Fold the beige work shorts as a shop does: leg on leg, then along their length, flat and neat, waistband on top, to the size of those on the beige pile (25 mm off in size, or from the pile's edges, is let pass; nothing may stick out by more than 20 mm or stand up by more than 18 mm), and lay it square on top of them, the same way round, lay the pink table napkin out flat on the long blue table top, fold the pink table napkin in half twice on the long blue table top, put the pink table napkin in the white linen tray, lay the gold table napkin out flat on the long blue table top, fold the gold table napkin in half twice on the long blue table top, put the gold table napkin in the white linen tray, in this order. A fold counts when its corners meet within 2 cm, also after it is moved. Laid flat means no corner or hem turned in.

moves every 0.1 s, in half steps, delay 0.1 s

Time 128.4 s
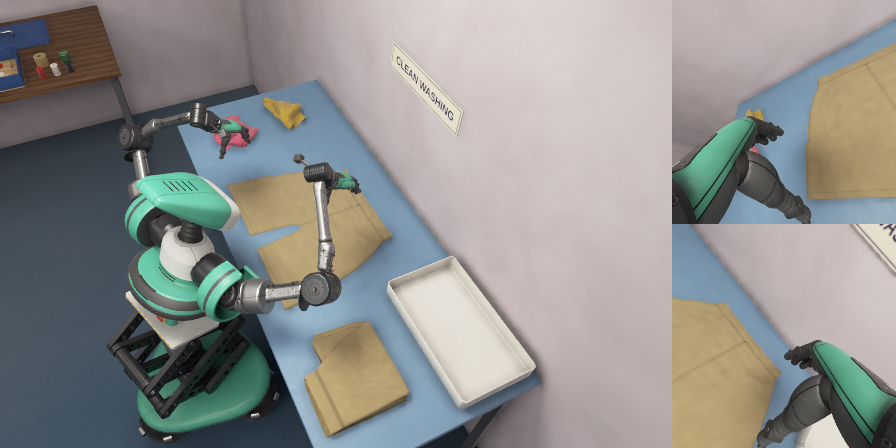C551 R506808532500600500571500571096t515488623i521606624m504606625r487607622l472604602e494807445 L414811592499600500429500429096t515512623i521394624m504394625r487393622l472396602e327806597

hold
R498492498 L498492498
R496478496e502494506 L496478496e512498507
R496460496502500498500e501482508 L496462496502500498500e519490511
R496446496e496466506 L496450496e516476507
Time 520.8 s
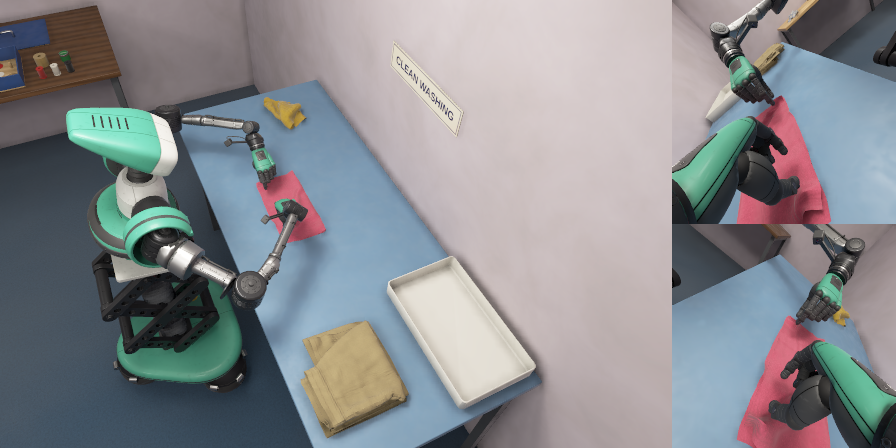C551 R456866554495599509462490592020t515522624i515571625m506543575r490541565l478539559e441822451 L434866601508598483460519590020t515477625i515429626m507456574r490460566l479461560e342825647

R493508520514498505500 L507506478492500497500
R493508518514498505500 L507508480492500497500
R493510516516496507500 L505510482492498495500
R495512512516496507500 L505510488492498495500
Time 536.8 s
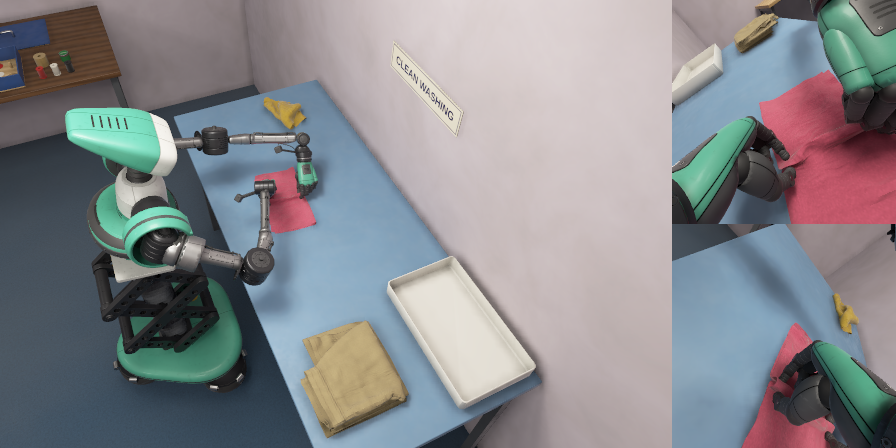C551 R439876587517598506468499595004t514534622i516562623m507543567r490541560l479540554e443830478 L470876598484599495468500595003t516466622i516439623m507456567r490460560l479460554e393819610

R500510500m500501502r500500501l500500501 Lm500500502r500498501l500499501
Rm500500502r500500502 Lt499503501i499497501r500499501
Rt501496501i500504501m500500502l501499502 Lt499504502i499496502r500500502
Rt501495502m500500505r500500502l501499504 Lt499505502m499499503r500500502l500500502
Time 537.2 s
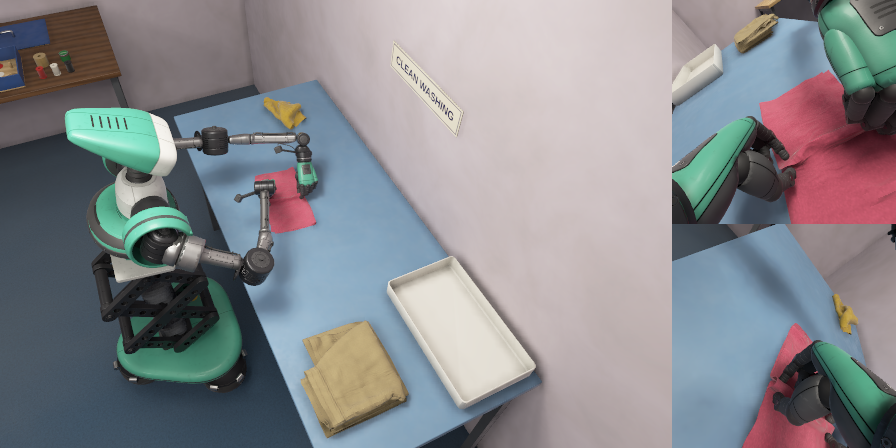C551 R439876587517598507468499595005t514534622i516562624m507544568r490541560l478540555e443830478 L470876597484599495468500595004t516467623i516439624m507456568r490459560l479459554e393819610

Rt501494502i499504502r500500502l500499504 Lt499506502i499495502m499499504l501502505
Rt501496502i499503502m499500505r500499505l500499504 L500510502t499503501i499497501m500500506r500501505l500502505
Rt501500501i500501501l500500502 Lt499504501m500500502r499500502l500500502
Rt502508498i501494498m500500499r500499501l501501499 Lm500501503r500501503l500500501
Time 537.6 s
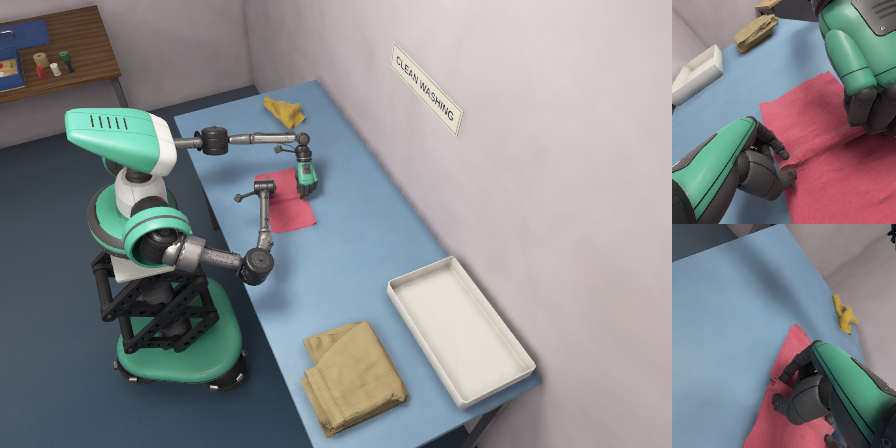C551 R438876587517598507468499595006t514532623i516562625m506544573r490541564l478539559e443830478 L470876597484599494468500595005t516467623i515438625m506456573r491460564l479461559e393819610

Rt503515496i502488496m500500497r500500497l501500497 Lt500498500i501502500m500500501r500500501
R502510498t502512497l501500497 Lt500494498i501507498m500500498r500500499l500500498
Ri501491498m500500497r500500497l501500497 Lt500491497i501509497m500500497r500500497l501500497
Rt502510497i501490497m500500497r500500497 Lt500490497i501510497m500500497
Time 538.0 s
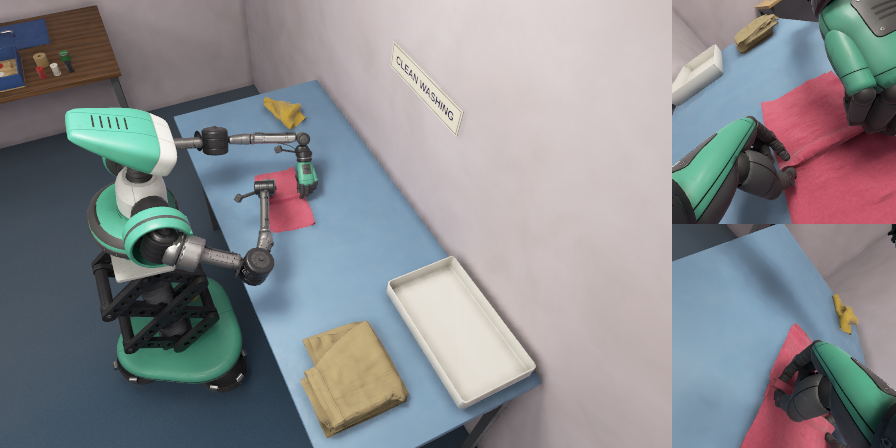C551 R439876587517598507468499595000t514538622i516560624m506544571r490540563l479539557e443830478 L471876597484599494468500595003t516466623i516440624m506456573r490460565l479461559e393819610

Rt502512496i501489496m500500497l500500498 Lt501485495i503513495m500500497r500500497l501499497
R502510498i502489496m500500497r500500497l500500498 Lt501481493i503518492m500500497r500500497l500500498
Rt502512496i502488496m500500497l500500498 Lt502477491i504522490m500500497l500500498
Rt503515494i503485494m500500497r500501497l500501498 Lt502476489i504522489m500500497r500500497l500500498
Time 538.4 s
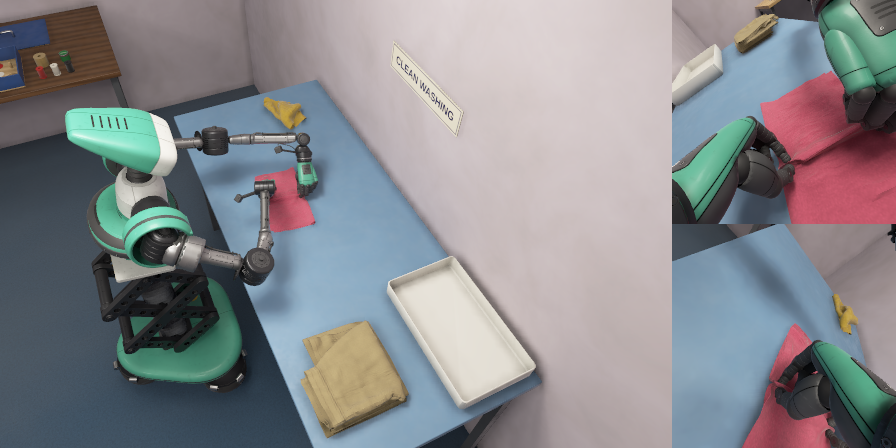C551 R439877587517598507468499595000t514541622i516556623m506544567r490540559l479539554e443831478 L470876597484599494468500595000t515461622i517446622m506456569r490460561l479460555e393819610

Rt503519492i503481492m500500497 L500510502t503475488i504522488m500500497l500499498
Rt504522490i504478490l500501499 Lt504474488i505524488m500500497r500499497l500499498
Rt503524488i502476488m500501498r499501499l500501499 Lt503473487i504525487m500500497l500499498
Rt504526487i501475487 Lm500499498
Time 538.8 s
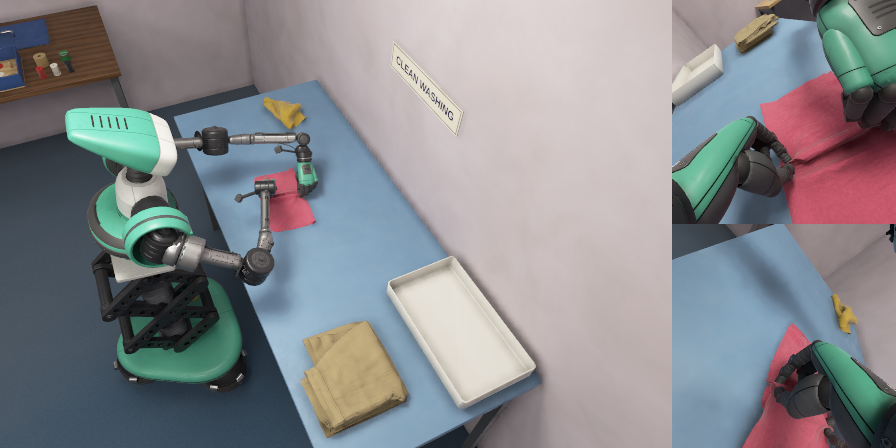C551 R439876587517598507468499595000t516542622i521555624m506544564r490541557l479540552e443830478 L471876597484599494468500595000t516460622i517446623m507456565r490460558l479460553e393819610

Rt506527486i504474486r500501499l500501499 Lt504471486i505526486m500499498r499499499l500499499
Ri505473486r500501499
Rt506528486 Lr499498499
Rr500501499 Li505527485
L500510502
Ri506472485
Lt504470485
hold
hold
hold
Rt507529485
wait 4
R504504500 L500504502
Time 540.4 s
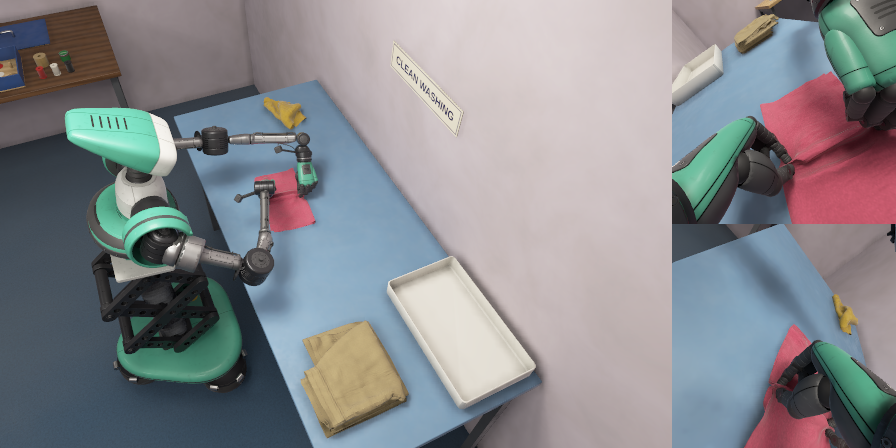C551 R438876587517598507468499595000t513542622i516555624m506545563r490543556l478542551e443831478 L470876597484599494468500595000t516461623i517447623m507455563r490457556l478458551e393819610

R504496500 L500498502
R504484500498500500500 L500486502
R500470500 L498474502
R500460500t505523490i504478490 L498464502
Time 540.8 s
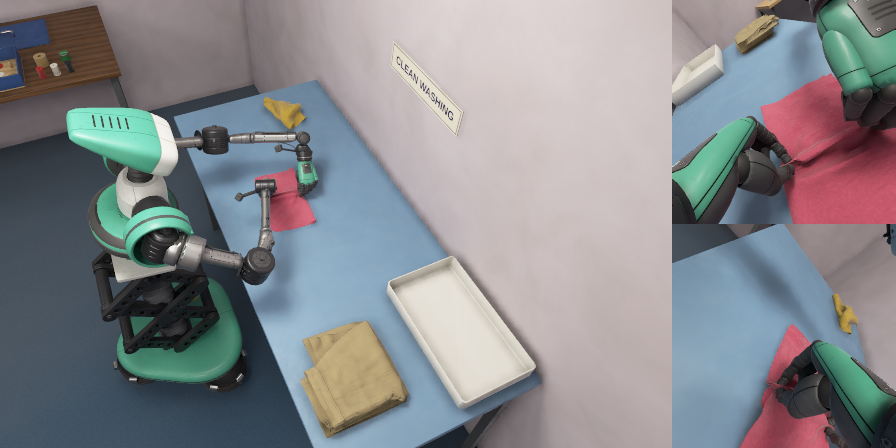C551 R439874587516598506468500595000t513542622i516555624m506545563r490543556l478542551e443830478 L471874598484599494468500595000t516460623i517446624m507455563r490457556l478458551e393819611

R500458498t504515494i502486494m500501499r499501499l500501499 L498458500498500502500
R500456496t504512496i502488496 L502456498
R502456494498500500500 L502458496
R503458488r500500501l501499500 L503460488
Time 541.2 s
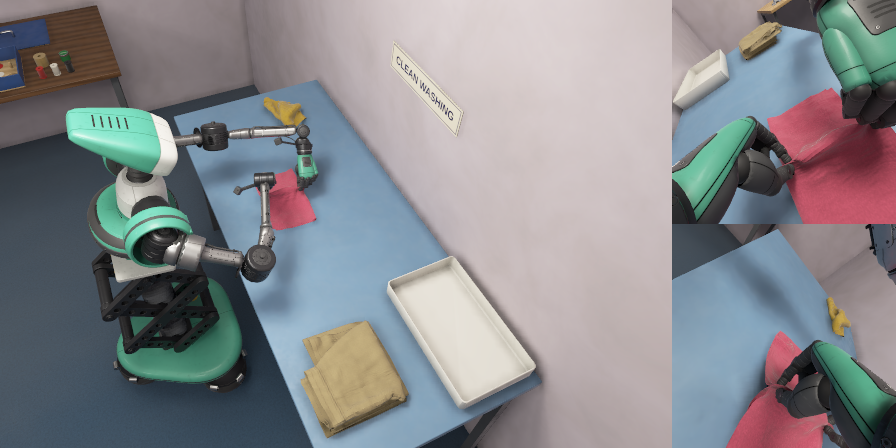C551 R439865586517598506468500595000t513541623i516555624m506546562r489544555l478543550e444827479 L471865598483598494468501595000t516460623i517446624m507455563r490457556l478458551e393816613

R505462482t504513495i502488495m500500501 L507462482
R509464477 L508464475
R510466473 L508466471
R510466471 L510466471
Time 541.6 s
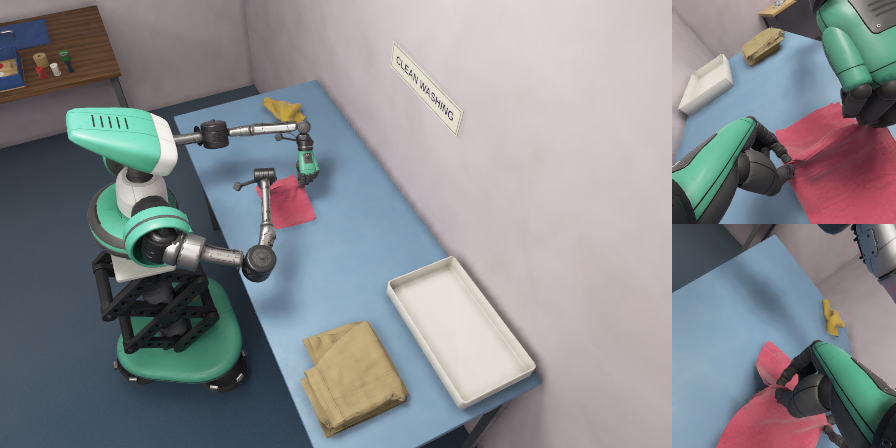C551 R441857582517598505468501595000t513541623i517555624m506546563r490543556l478542550e445823476 L472858594483598494468500595000t516460623i517446624m507455563r490457556l478458551e393813613

R508466471l500500501 L510466471
R508468471 L510468471
R510468473 L508468471
R508468473e503480478 L508466473
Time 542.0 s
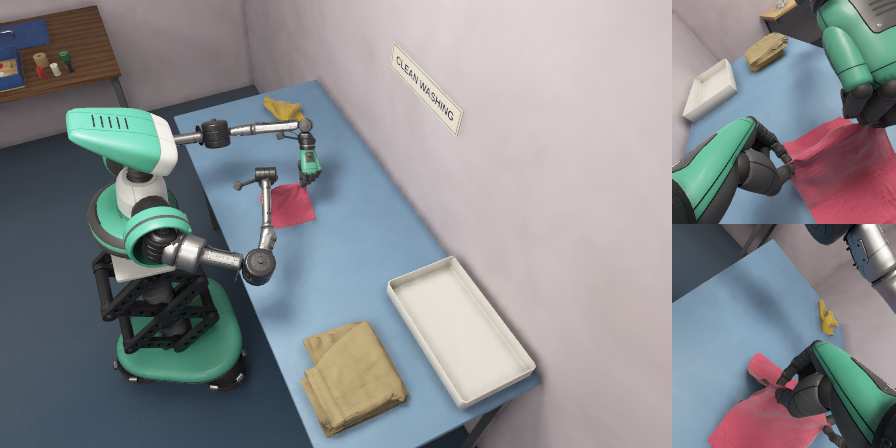C551 R443850576517598505468500595000t513541623i517555624m506546563r490543556l478542551e446820471 L474851588483598494468500595000t516460623i517446624m507455563r490457556l478458551e395810610

R508466473 L508466473
R508464473 L510464473
R508464473 L508464471
R508464473 L508464473
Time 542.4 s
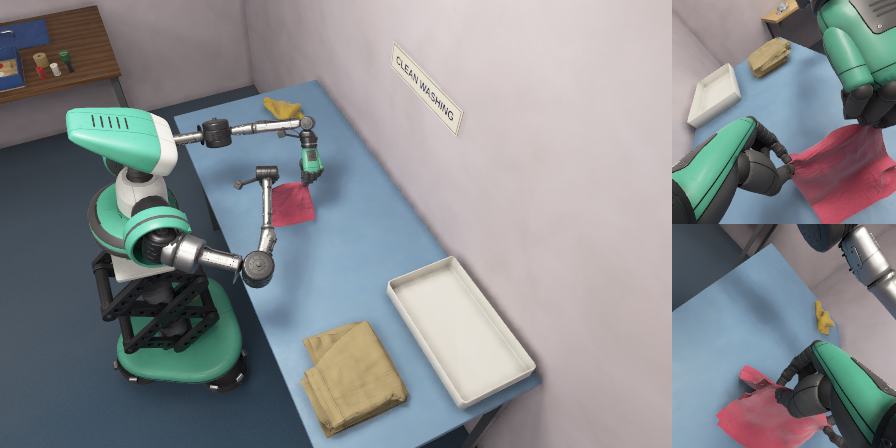C551 R445843571517598505468500595000t513541623i517555624m506546563r490543556l478542551e446817466 L476843582483598494468500595000t516460623i517446624m507455563r490457556l478458551e397806606

R510464475 L508466473
R508466473 L510466473
R508466473 L508466473e508464473
R508470475 L508468475e504466474
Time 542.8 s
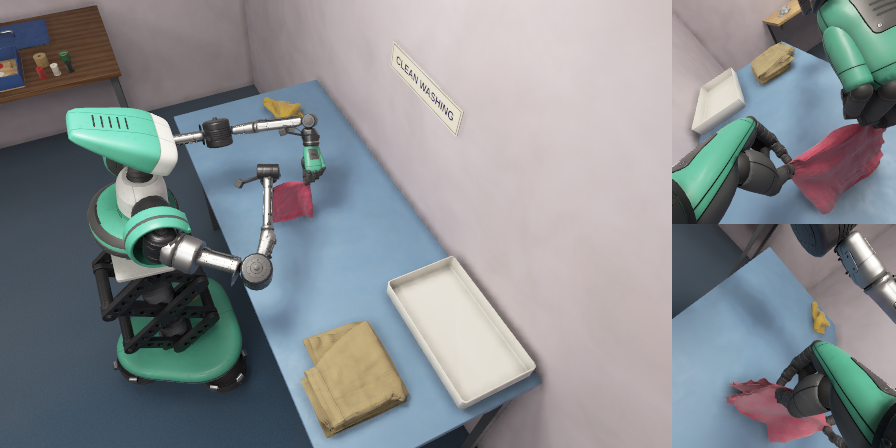C551 R447836565516598505468500595000t513541623i517555624m506546563r490543556l478542551e446814462 L478836576483598494468501595000t516460623i517446624m507455563r490457556l478458551e400801601

R507472480 L507472482e504472472
R505480486 L505480484e504480470
R503484490 L503484490e500484474
L502494494e499492484
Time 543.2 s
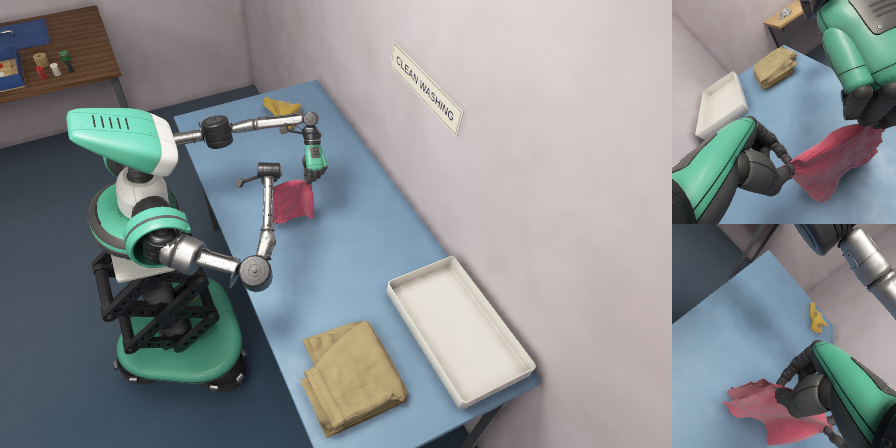C551 R448831561516599505468500595000t513541623i517555624m506546563r490543556l478542551e446812459 L479831572483598494468500595000t516460623i517446624m507455563r490457556l478458551e401795595

Le498498496
R500500500 Le498502500
Le498500500
Re498492496 Le498500500
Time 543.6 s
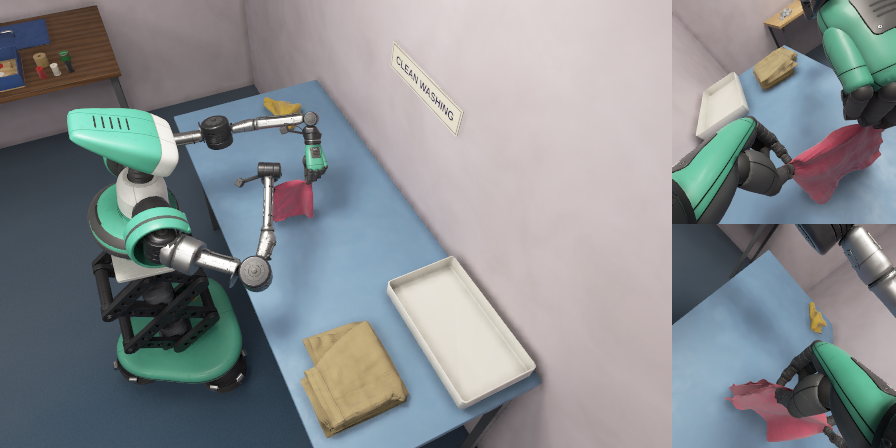C551 R448830561516599505468501595000t513541623i517555624m506546563r490543556l478542551e446812459 L479831572483598494468500595000t516460623i517446624m507455563r490457556l478458551e401794593

Le498500500
Le498500500
Le498500498
Le498500500
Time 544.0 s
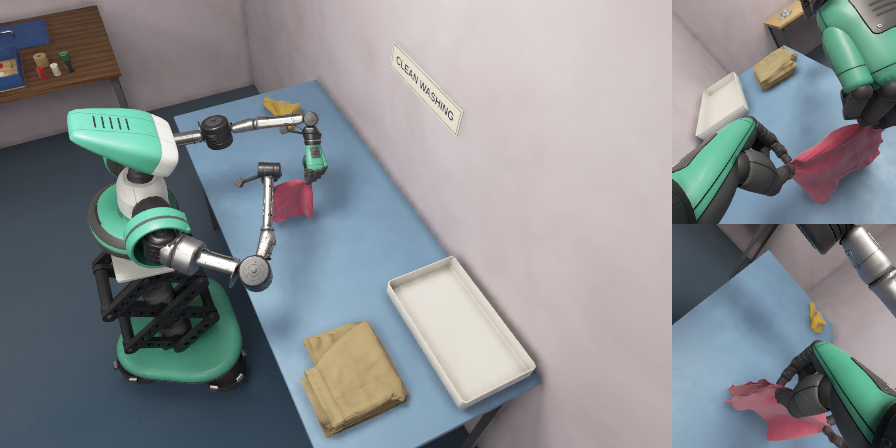C551 R448830561516599505468501595000t513541623i517555624m506546563r490543556l478542551e446811459 L479831572483598494468500595000t516460623i517446624m507455563r490457556l478458551e401794593

Le498502500
Le498502500
Le498500498
Le498500500
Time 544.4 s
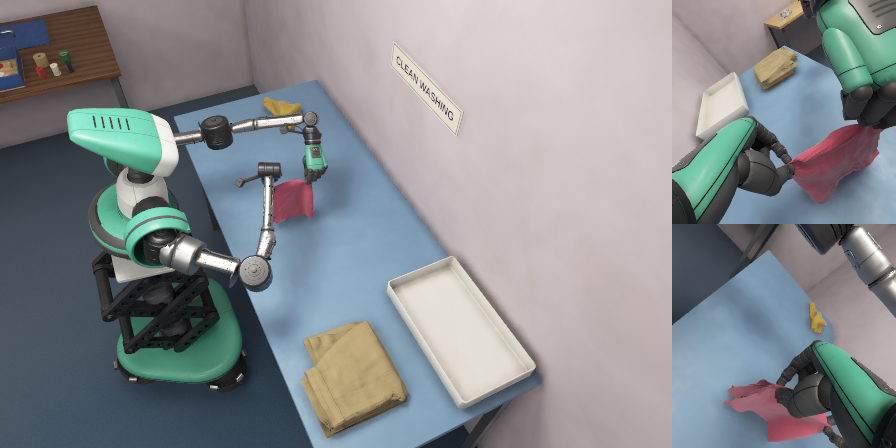C551 R448830561516599505468501595000t513541623i517555624m506546563r490543556l478542551e446811459 L479831572483598494468500595000t516460623i517446624m507455563r490457556l478458551e401794593

Le498500500
Le498500500
Le498500498
Le498500500
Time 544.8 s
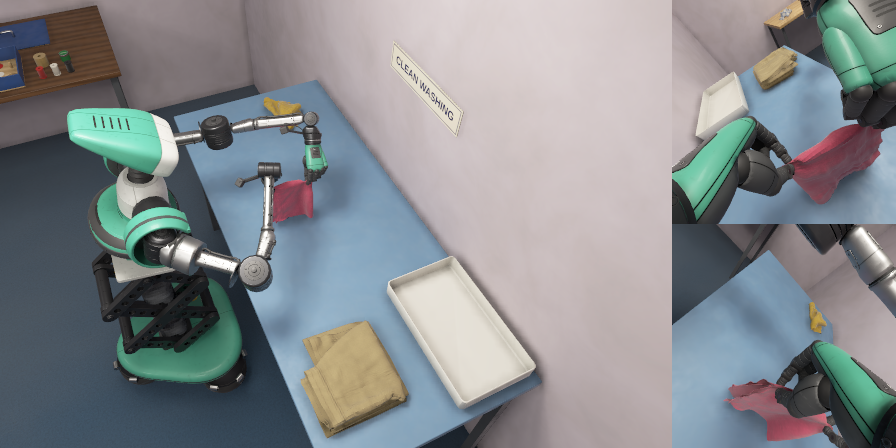C551 R448830561516599505468501595000t513541623i517555624m506546563r490543556l478542551e446811459 L479831572483598494468500595000t516460623i517446624m507455563r490457556l478458551e401794593

Le498500500
Le498500500
Le498500500
Le498500500
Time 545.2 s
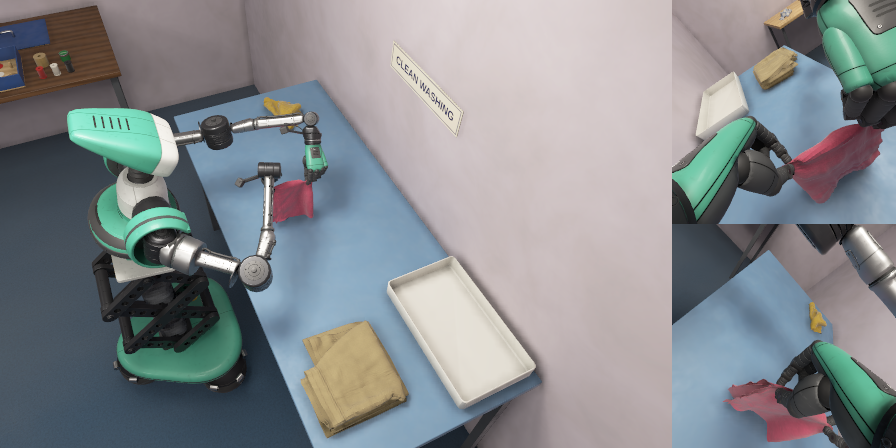C551 R448830561516599505468501595000t513541623i517555624m506546563r490543556l478542551e446811459 L479831572483598494468500595000t516460623i517446624m507455563r490457556l478458551e401794593

hold
hold
R494500498e494492494 L496500498e491496513
R488504499 L490502499500500498500
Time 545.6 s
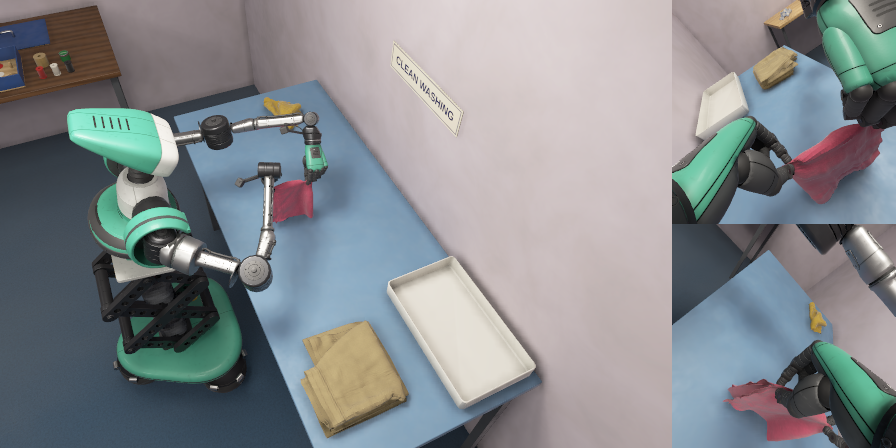C551 R448830561516599505468501595000t513541623i517555624m506546563r490543556l478542551e446811459 L479831572483598494468500595000t516460623i517446624m507455563r490457556l478458551e401794593

R482510501502500500500 L484506503
R478520507 L479518509
R479518515 L481518515
R481522521 L483522519
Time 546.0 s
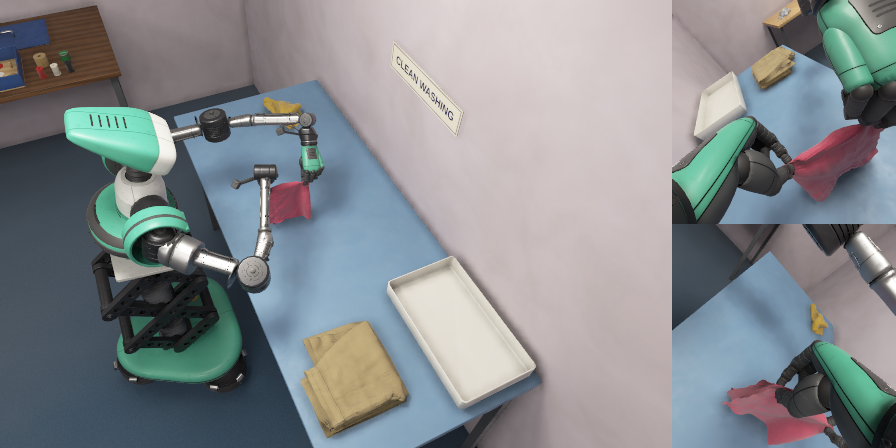C551 R445833562516598506468500595000t513541623i517555624m506546563r490543556l478542551e445811458 L476833573484598494468500595000t516460623i517446624m507455563r490457556l478458551e398795604

R484524525 L484522525500498498500
R484522529502500502500 L486522529
R486520533 L488520533500500500500
R488520533500500500500 L490520533
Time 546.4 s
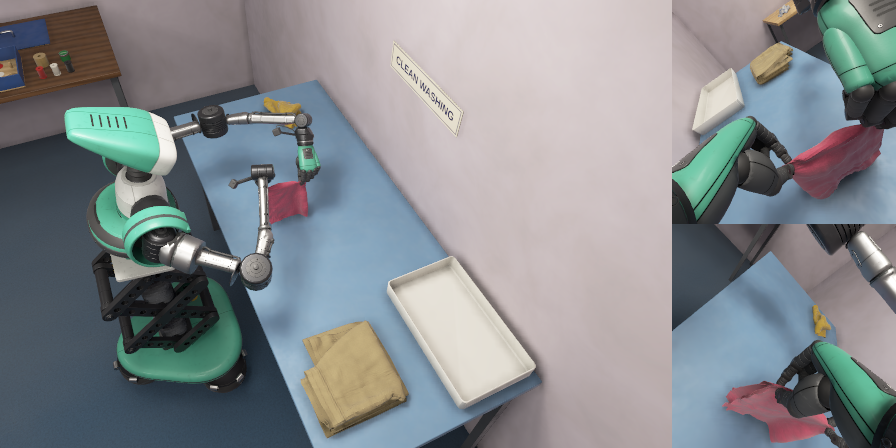C551 R441838568516599506467499595000t513541623i517555624m506546563r490543556l478542551e446813462 L473838578485599494467501594000t516460623i517446624m507455563r490457556l478458551e394799613

R488520531 L490520533
R488520531 L488520533
R488520533 L488520533
R488520533 L488522531
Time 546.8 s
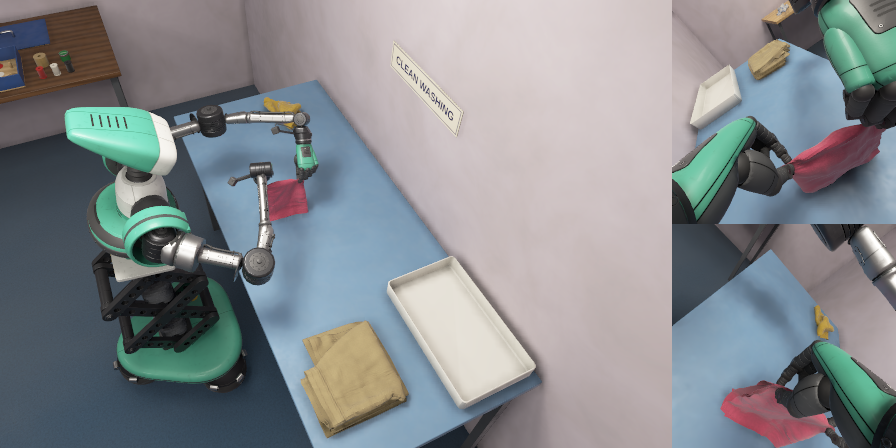C551 R439842574516599506468499595000t513541623i517555624m506546563r490543556l478542551e446815468 L471842585484599494467501595000t516460623i517446624m507455563r490457556l478458551e392801617

R488520531 L488522533
R488522531 L488522533
R488522531 L488522531e489504515
R488522531 L488522529
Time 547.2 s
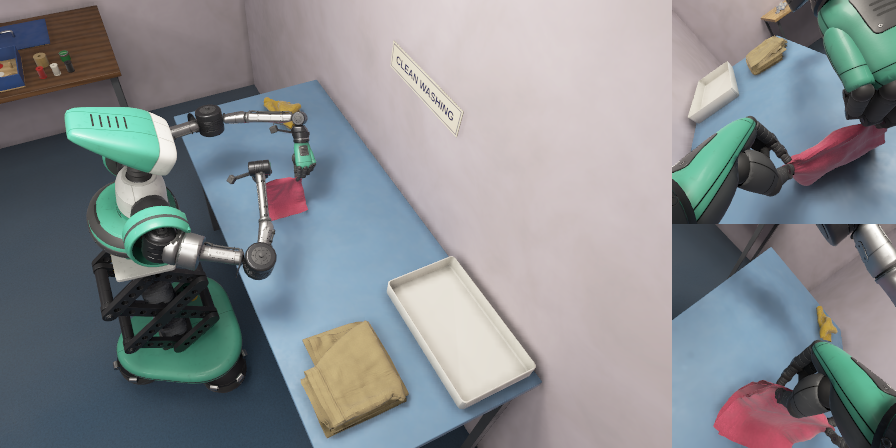C551 R437847581516599506467499595000t513541623i517555624m506546563r490543556l478542551e447817474 L468847592484599494467501595000t516460623i517446624m507455563r490457556l478458551e389804621

R490524529 L490522531
R490524529 L490526529
R488524531 L490524529
R488524529 L488524529
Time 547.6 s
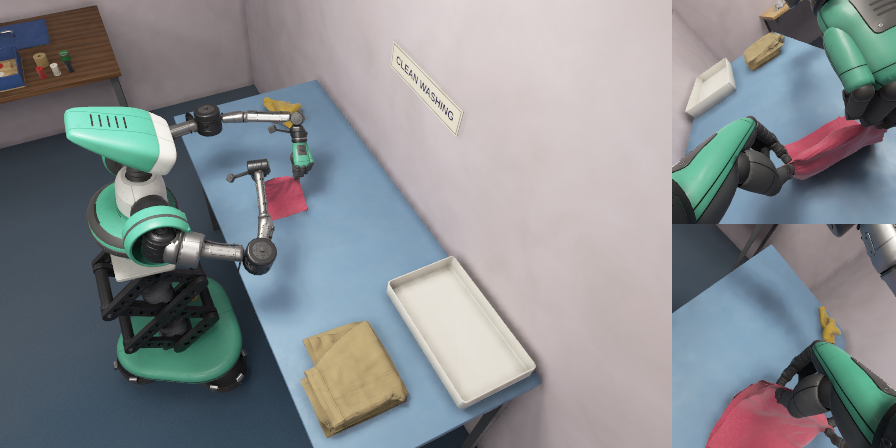C551 R435852587516599506468499595000t513541623i517555624m506546563r490543556l478542551e446819480 L466852598484599494467501595000t516460623i517446624m507455563r490457556l478458551e387806624

R488524529e498504524 L490524531
R490522529 L490524529
R490524529 L490524529
R488524529 L488524531
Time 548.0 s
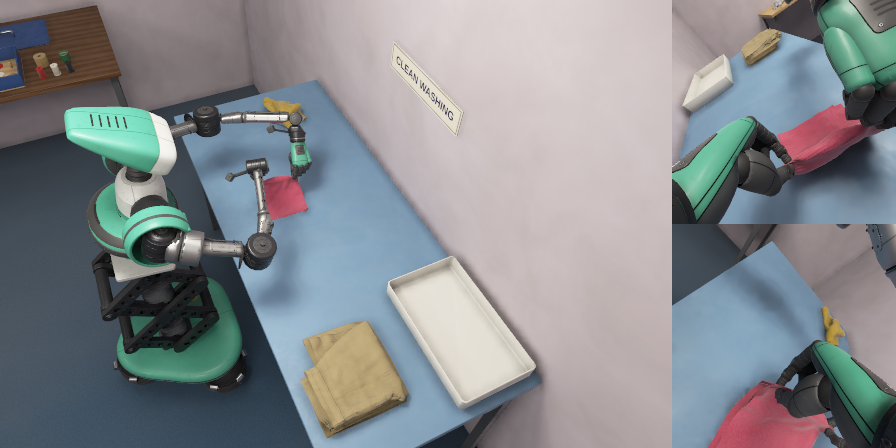C551 R432857594516599506468499595000t513541623i517555624m506546563r490543556l478542551e445821486 L464858604484599494467501595000t516460623i517446624m507455563r490457556l478458551e385808626

R488524531 L488524531
R488522531 L490524531
R488522529 L490524531
R490524529 L490524529
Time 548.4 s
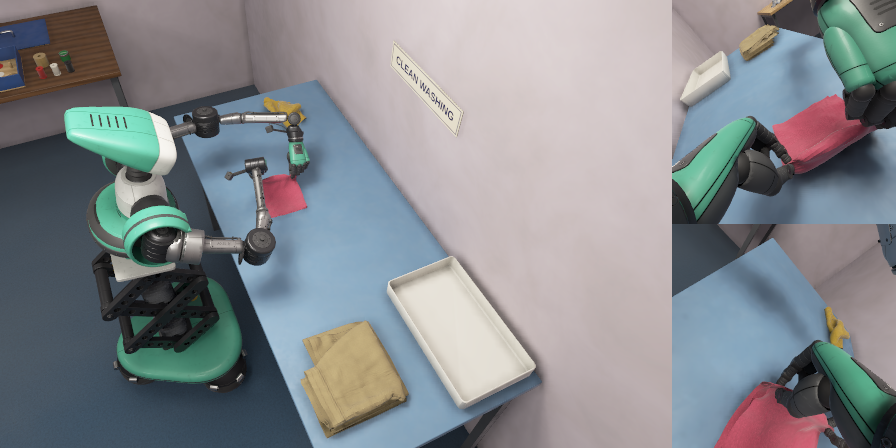C551 R430862599516599506467499595000t513541623i517555624m506546563r490543556l478542551e443823492 L462862610484599494467501595000t516460623i517446624m507455563r490457556l478458551e383811627

R490524531 L488522529
R488522531 L488522531
R486518531 L488520533
R488516533 L488518533
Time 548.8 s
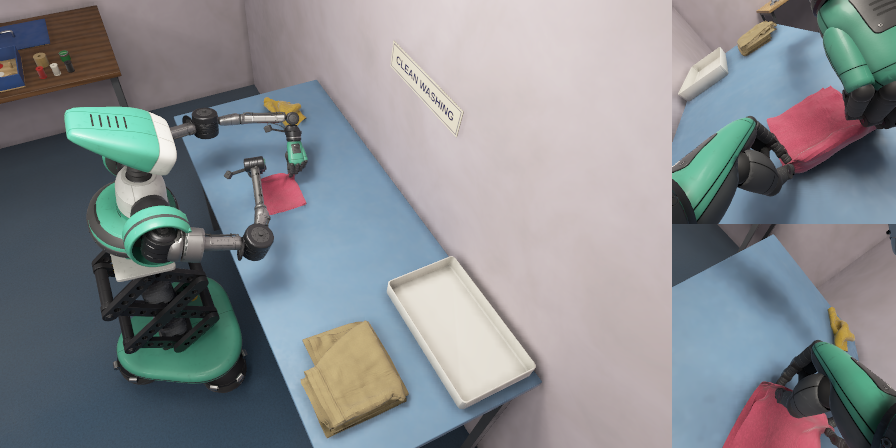C551 R428868607516599506467500595000t513541623i517555624m506546563r490543556l478542551e441825498 L460868618484599494467501594000t516460623i517446624m507455563r490457556l478458551e382813627

R488514535 L488514533
R486514535t504515494i502486494 L488512535
R486510531t504514495i502488495 L488510533
R488508527 L490508527
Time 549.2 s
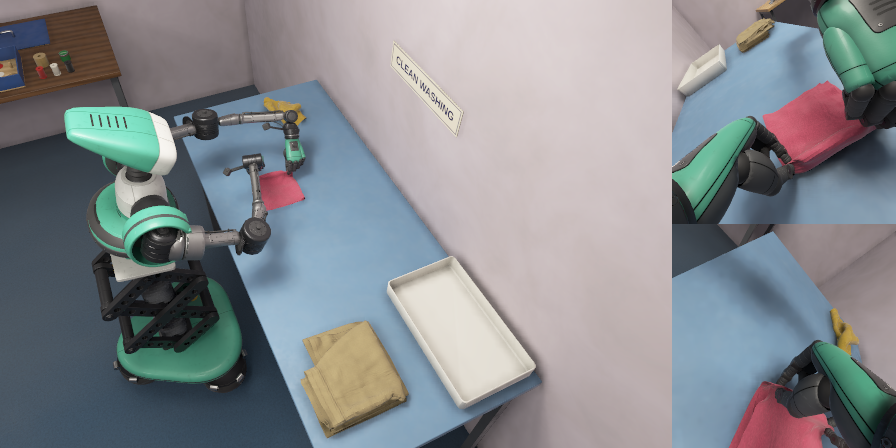C551 R426870613516599506467499595000t513541623i517555624m506546563r490543556l478542551e438826505 L458871624484599494467501594000t516460623i517446624m507455563r490457556l478458551e382814627

R491504523 L491504521
R495500514 L495502514
R497498508 L497500508
hold
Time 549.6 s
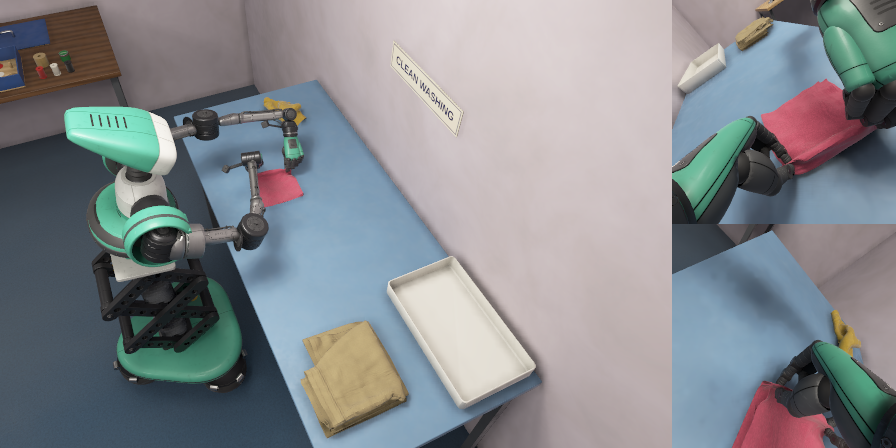C551 R424872618516599506467499595000t513541623i518555624m506546563r490543556l478542551e436827510 L456872629484599494467501595000t516460623i517446624m507455563r490457556l478458551e383814627

hold
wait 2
R500500500t503511496i500490496 L500500502t503474488i504524488
R500500502t503509497i501491497 L498500504t503476489i504522489
R498502504t503506498i500494498m500499503r500499501l501500501 L496502504500498498500t502482493i503517493m500500502r500501502l500501501
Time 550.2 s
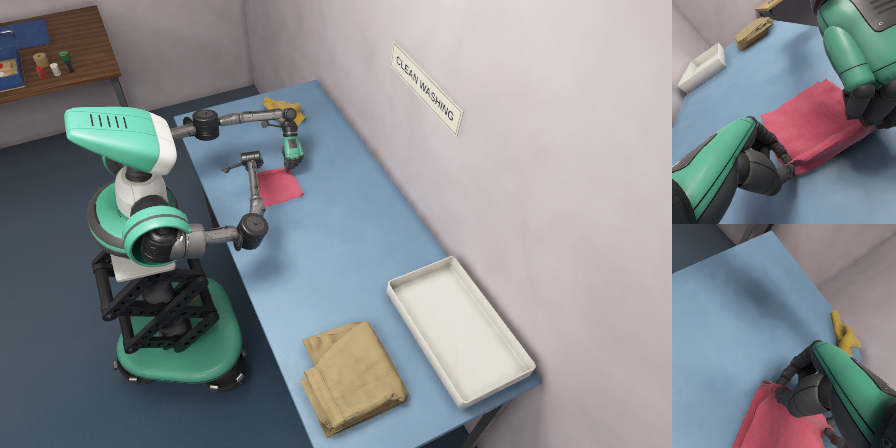C551 R424872618516599506468499595000t513541623i517555624m506546563r490543556l478542551e436827510 L456872629484599494467501595000t516461623i517447624m507455562r490457556l478458551e383814627

R496502506t503498500i499500500r500499503l501498503 L496502506498498496500t500495499i500503499m500501507r500501503l501503503
R497502508t502492501i498505501m500498509r500496507l501498505 L497502508498498496500t500506501i499493501m500500507r500502508l501502507
R497502508i499505501m500499505r500498508 L497502510498498496500i499493501m500501509r500501505e489496511
R497502508t501489501i499509501e499494508 L495502510498498496500t500512501i499487501e487496515
